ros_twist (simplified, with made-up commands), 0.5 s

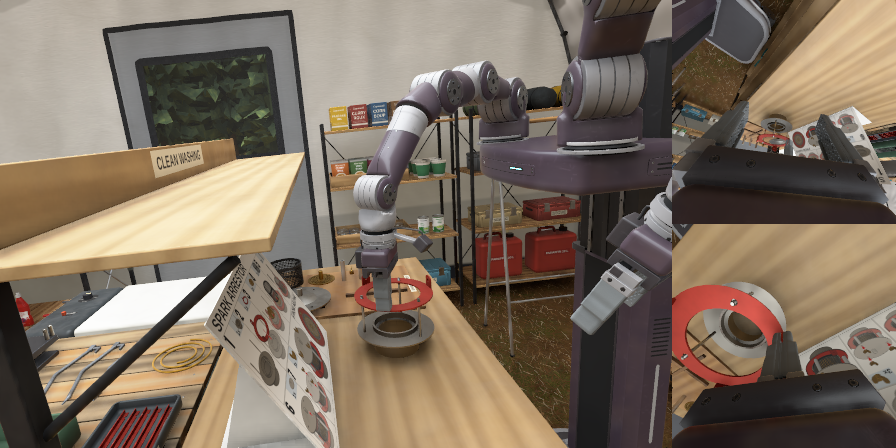R 460 158 923, 0 -1 -100, 38 92 -1, 2. L 212 437 1017, 24 -43 -87, 86 50 -1, 94. Base. Camera 554 886 1271, -2 -97 -23, -99 5 -10

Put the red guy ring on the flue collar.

right_twist: {linear: {x: 0.001, y: 0.001, z: -0.053}, angular: {x: 0.00, y: 0.00, z: 0.00}}
right_gripper: {position: 0.000}
left_twist: {linear: {x: 0.000, y: 0.000, z: 0.000}, angular: {x: 0.00, y: 0.00, z: 0.00}}
left_gripper: {position: 0.094}
cmd_vel: {linear: {x: 0.000, y: 0.000}, angular: {z: 0.000}}
